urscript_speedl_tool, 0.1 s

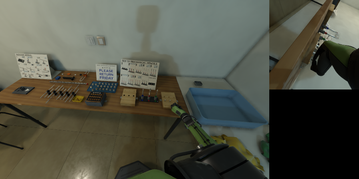R 390 698 489, 39 23 89, -92 0 40, 0, tips 17 37 106, 19 53 108, 6 43 68, -10 41 61. Base. Head -17 45. Camera 737, 0 71 70, 100 0 0

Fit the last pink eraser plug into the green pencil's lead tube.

speedl(in_tool([-0.032, -0.001, -0.010, -0.09, 0.01, -0.02]), a=5)
rq_move(255)
set_thumb([0.000, 0.000, 0.000])
set_index([0.000, 0.000, 0.000])
set_middle([0.000, 0.000, 0.000])
set_ring([0.000, 0.000, 0.000])
set_base([0.000, 0.000, 0.00])
set_head([0.00, 0.00])
